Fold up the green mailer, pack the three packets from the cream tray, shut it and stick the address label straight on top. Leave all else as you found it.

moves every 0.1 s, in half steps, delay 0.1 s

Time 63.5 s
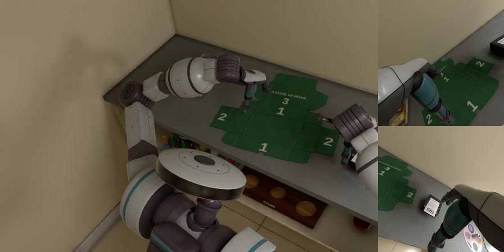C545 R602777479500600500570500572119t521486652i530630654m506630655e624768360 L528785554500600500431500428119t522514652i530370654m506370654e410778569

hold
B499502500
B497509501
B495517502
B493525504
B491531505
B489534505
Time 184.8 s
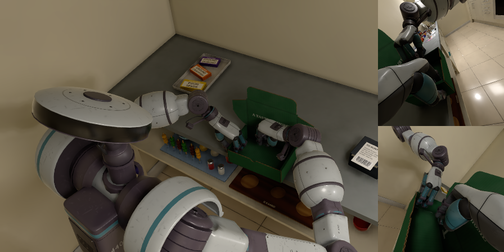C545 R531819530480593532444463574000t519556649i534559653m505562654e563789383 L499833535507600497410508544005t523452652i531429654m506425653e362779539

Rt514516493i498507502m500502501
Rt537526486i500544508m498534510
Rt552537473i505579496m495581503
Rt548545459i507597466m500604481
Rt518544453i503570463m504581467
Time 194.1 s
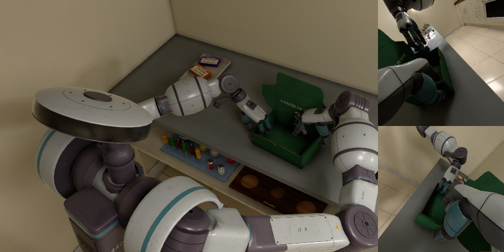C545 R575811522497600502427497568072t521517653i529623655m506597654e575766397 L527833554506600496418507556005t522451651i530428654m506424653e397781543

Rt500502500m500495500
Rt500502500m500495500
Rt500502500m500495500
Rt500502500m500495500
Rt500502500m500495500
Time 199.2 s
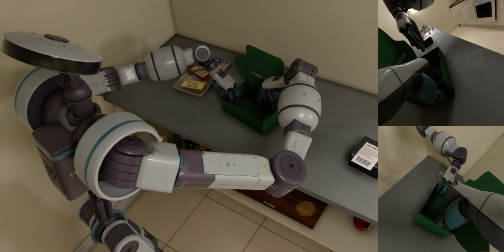C545 R546811573498600502432497573024t522550653i529624655m506564655e537765448 L500833609505600496422507562005t522451651i530428654m506424653e370781606

Rt500502500 Lt504479492i499519492
Rt500503498i501500500m500498499
Rt500498500i500503499m500501500
Rt500500501i500501499m500501500
Rt500499501i500501499
Rt500502500i500502499
Ri500504498
hold
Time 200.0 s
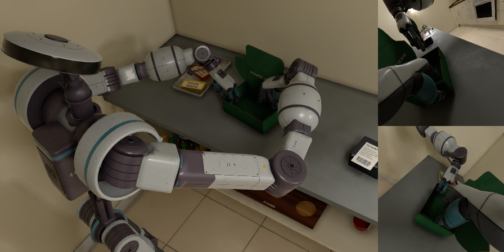C545 R546811573498600502432497573019t522552653i529618657m506565654e537765448 L500833609505600496422507562005t522451652i529429654m506424653e370781606

Rt500499500i500507498m500499500
Rt501510496i500501500m500496498
Rt499500500i501508498m500499500
Rt499498501i500504498m500501501
hold
Ri500498499
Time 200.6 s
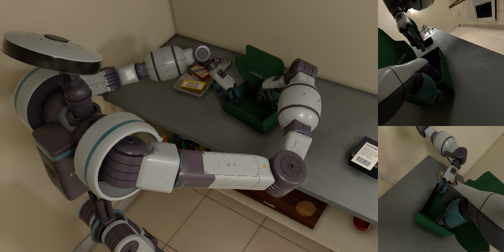C545 R546811573498600502432497573022t521551653i529623655m506564655e537765448 L500833609505600496422507562005t522451652i529429654m506424653e370781606

Ri500496500
Ri500495500
Ri500495500
Ri500496500
Ri500496500
Ri500496500
Rt500501500i500496500
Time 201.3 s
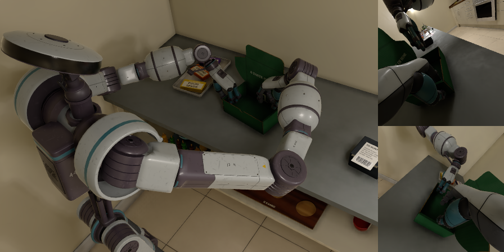C545 R546811573498600502432497573016t521551653i529612655m506564655e537765448 L500833609505600496422507562005t522451652i529429654m506424653e370781606

Ri500496500
Ri500496500
Ri500496500
Ri500496500
Ri500496500
Ri501496500
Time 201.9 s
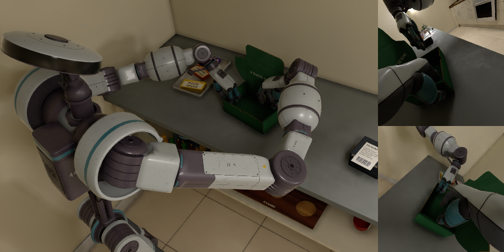C545 R546811573498600502432497573013t521552654i529606655m506564655e537765448 L500833609505600496422507562005t522451652i529429654m506424653e370781606

Ri501496500
Ri500495500
Ri500495500
Ri500495500
Ri500495500
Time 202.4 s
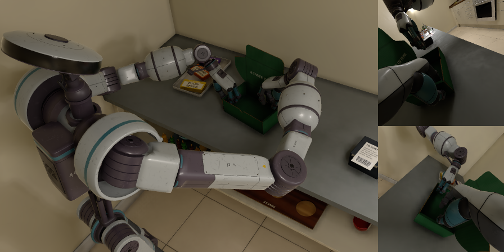C545 R546811573498600502432497573009t521552654i530598655m506564655e537765448 L500833609505600496422507562005t522451652i529429654m506424653e370781606

Ri500495500
Ri500495500
Ri500495500
Ri500495500
Ri500495500
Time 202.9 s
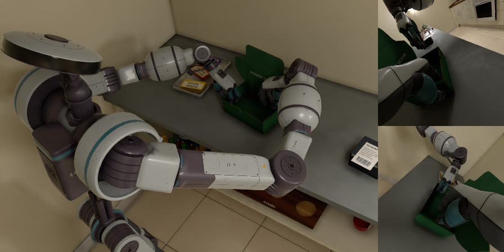C545 R546811573498600502432497573005t521552653i530589655m506564655e537765448 L500833609505600496422507562005t522451652i529429654m506424653e370781606

R500506500i500494500
R499514498i500494500
R501522497i500494500
R501522497i500494500
R501522497i500494500
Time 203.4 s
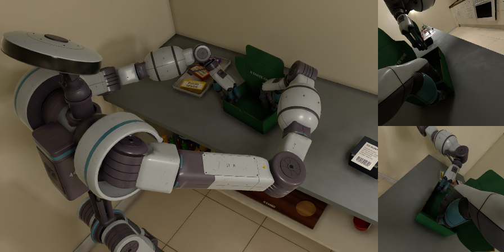C545 R546814572498600502432497573000t521552653i530581655m506564655e537767448 L500833609505600496422507562005t522451652i529429654m506424653e370781606

R499524498i500494500
R499520498i500494500
R500510500500498500500i500494500
Ri500494500
R500498500i500494500
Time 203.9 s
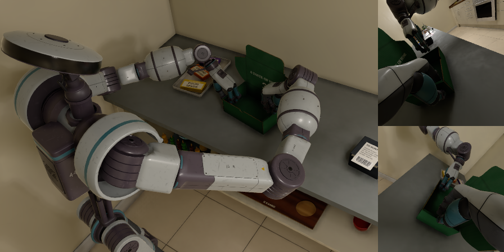C545 R546818572498600502431497572000t521552653i530571655m506564655e536768448 L500833609505600496422507562005t522451652i529429654m506424653e370781606

Ri500494500
Rt501505499i500496499m500498499
Rt501510496i500494497m500497498
Rt501508497
R500498500t501506498i500496498
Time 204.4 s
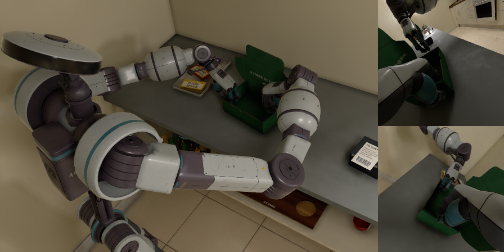C545 R546818572498600502431497572000t521554653i530567654m506563654e536768448 L500833609505600496422507562005t522451652i529429654m506424653e370781606

Rt500502499i500498499m501500500
hold
Rt500502499i500498500
hold
R500502500m499499500
R500510500i499498499
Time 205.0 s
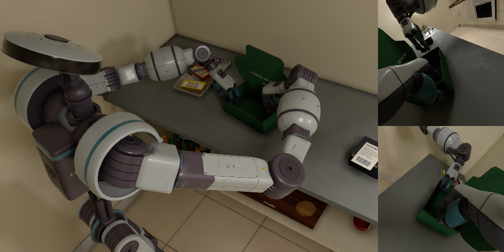C545 R546818572498600502431497572000t521553653i530568655m506564654e536768448 L500833609505600496422507562005t522451652i529429654m506424653e370781606

R500518500
R502524499
R502524499
R502524499
R501530497
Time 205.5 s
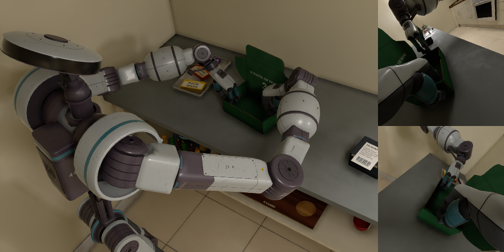C545 R546821572498600503431496572000t521552653i530567654m506561653e535769448 L500833609506600496422507562005t522451652i529428654m506424653e370781606

R503530496m500502501
hold
hold
Lt505480492i500520491m500505499
hold
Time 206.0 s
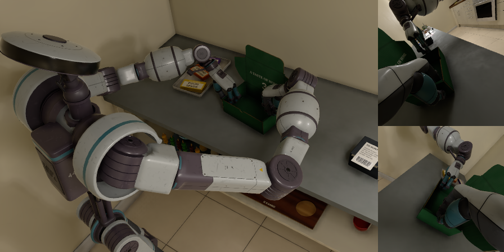C545 R545821572497600503431495572000t521552653i530566654m506561652e535770448 L499833609506600496422507562004t522451652i531429654m506424653e370781606

R504532495
R504536495t501503499
R506542495
R507544492t501507498i500497500m500501502
R507546492t502518493i500491496m500498500
Rt504529488i499484493m501495498
hold
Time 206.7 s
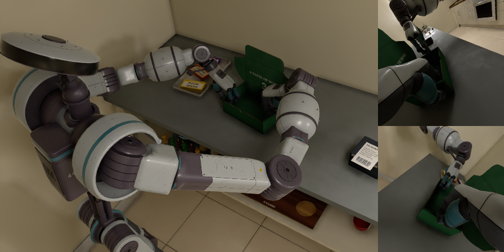C545 R545821573497600504431495572000t521553652i530565653m506560651e534770449 L499833608506600496422507562004t522451652i531428654m506424653e370781606

hold
R508530494t504527488
R506516495
R505502497i500483493
R506484495499502498500e508486489 Lt503484495i499515494m500503499
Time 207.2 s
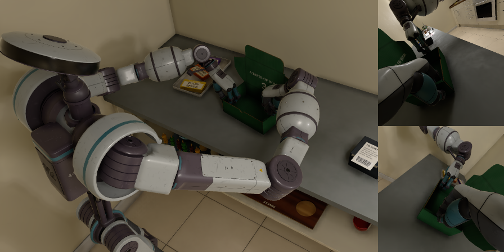C545 R545821572497600503431496572000t521555652i529567654m507560652e535770448 L499833608506600496422507562004t523451652i531429654m506424653e369782607

R510458481504510500500e512482462 Lt501495498i499505498m500501499
R516434465512520505500e514484427 Lt499500500i500499500m500499500
R524444438522534511500
R530470415528546515500 Lt500501500i500499500m500499500
R536486400532556517500 Lm500499500
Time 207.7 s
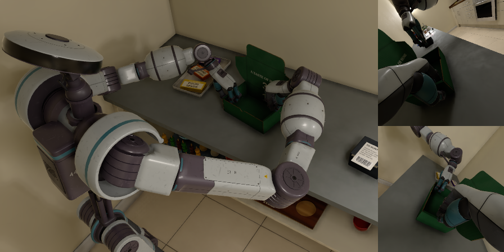C545 R550809562494599516449483584000t521555652i529567654m507561652e537769426 L500833609506600496422507562009t522453652i531426654m506422654e370781607

R537486402534556518500 Lt501503500i500498500m500497500
R531490412532550517500t503523490i500485494m500495498 Lt500510500i500493500m500493500
R524496429527540513500t502515493i501490496m499498499 Lt500511500i500492500
R513500460515524508500t501508496i501495498m499500500 Lt499508501i499495500m500497501
R506506486506510503500t500500499i501500500m499503502 Lm500500501
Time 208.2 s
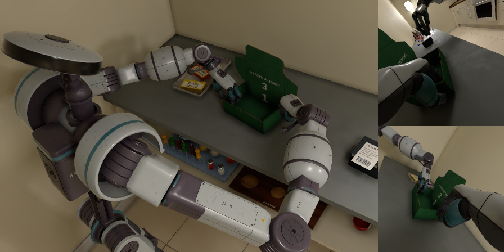C545 R557805544494591541484459590000t521555652i531566654m506561652e529770393 L500833609506600496422507562026t522464652i531419654m506416654e370781607

Rt500499500i500502501m499504502 Lm500502501
Lt500501500m500502500
hold
Rt500505498i499496498m501498499 Li500499500
Rt502515494i499489496m501494498
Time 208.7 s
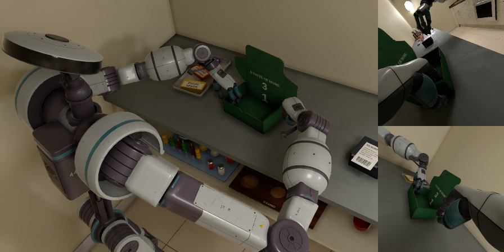C545 R558805544494591542486458590000t521553652i531568655m505564654e529771392 L500833609506600496422507562028t521466653i530418654m506417655e370781607

R499508498t503523489i499485493m501492496
R499508498t502515494i500490496m501495498
Rt501507497i499496498m501499499
Rt500499500i499501500m500501500
Rt500496501i500502501m500501501
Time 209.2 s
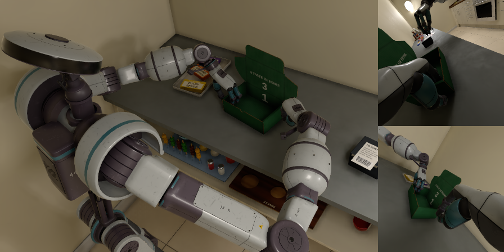C545 R558806544494591542486458590000t521554651i531568654m505563654e528771392 L500833609506600496422507562028t521466653i530418654m506417655e370781607

Ri500501501
hold
R500504500t499501499i499498499m500500499 Le506524481
Rt500512495i499491496m500496497 Le511544465
Rt502522491i499485494m501493496 Le517554455
Rt502520492 Le520552456
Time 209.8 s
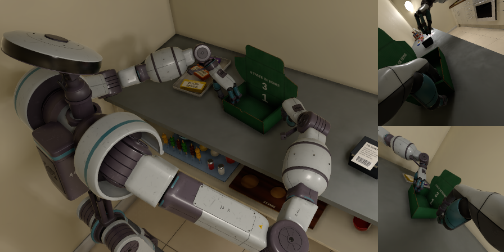C545 R557806544494591542486458590000t520555650i531567654m505563653e528771392 L500833609506600495422507562028t521466653i530418654m506417655e371788601

Rt501511495i499492497m501496498 Le522550455
Rt500503499i499497499m500498500 Le525548453
Rt499496501i500502501m499501501 Le522538459
Rt499496501i500502501
Rt499497500 L500502500
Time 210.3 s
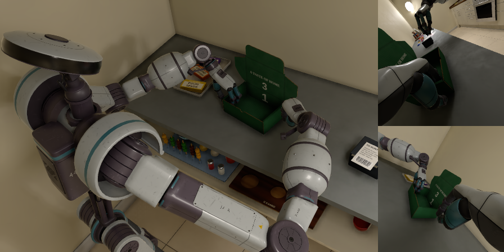C545 R558806544494591542486458590000t520553651i531568655m505563654e528771392 L500833609506600495422508562028t521466653i530418654m506417655e376798592

hold
Rt500506498i500495498m501498499
Rt501517494i499488495m501494497
Rt502524489i499484492m501492495
Rt501515494i499490496m500494497 L498474501
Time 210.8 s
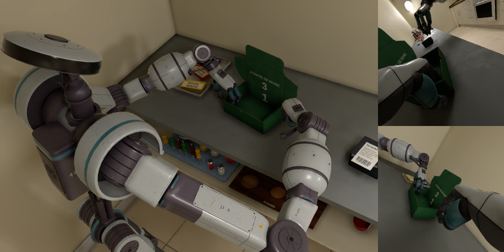C545 R557806544494591542486458590000t520556650i532565653m505563654e528771392 L500833609506600496422507562028t521466653i530418654m506417655e376798592

Rt500506497i499496498m500497498 L493438504
Rt499499500i499501501m501500500 L487410514500496500500
Rt499495501i499503501m500501501 L477408525500492500500t500502500i500499500m500499500
L462428544502478499500t500505500i500495500m500495500
L449454562504462500500t500508500i500492500m500492500
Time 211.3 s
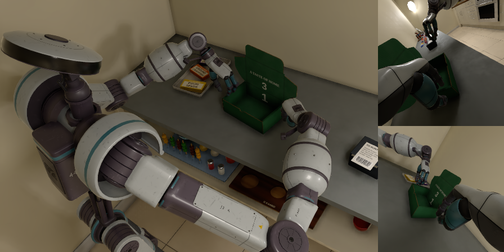C545 R558806543494591542486458590000t519552651i531568654m505564655e528771392 L496815614506600497418507557032t521468653i530416654m506416655e373792597

Rt499500500i500499500 L437482580504448500500t500510500i500490500m500490500
Rt500511496i499492497m501496498 L433492589506442499500t500511500i500490500m500490500e419510497
Rt502521491i499485494m501492496 L436500594507438501500t500511500i500489500m500489500
Rt502522490i499485493m501491495 L446506596508438503500t500510500i500490500m500490500
Rt501514494i499491496m501494497 L457512599508438503500t500507500
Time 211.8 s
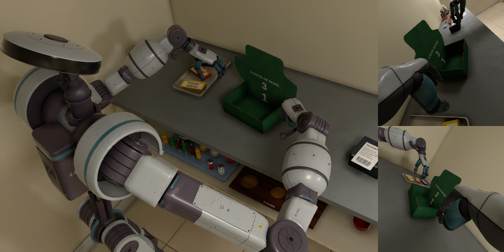C545 R557806544494591542486458590000t519556649i531564653m505563654e528771392 L480812636505600505401504511065t521484653i530399654m506399655e355794597

Rt500506498i499496499m501497499 L462516601508438503500
Rt499499500i500501501m501500500 L465518602509436504500
Rt499495501i500503501m500501500 L466518603509436504500
L466516605509438504500
L466518603509438504500
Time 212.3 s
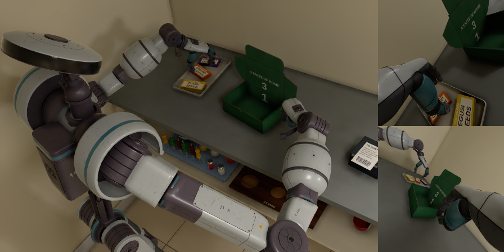C545 R557806543494591542486458590000t518551650i531567654m505564655e528771392 L470817665496599511411502454071t521488653i530396654m506396655e352794597

Rt499499500i500499500 L472514582507450505500
Rt500511496i499492497m500496498 L484510551506468503500
Rt501521491i499485493m501492496 L494504523505486502500
Rt502522490i499485493m501491496
Rt501513494i499492496m501494497 L500502500
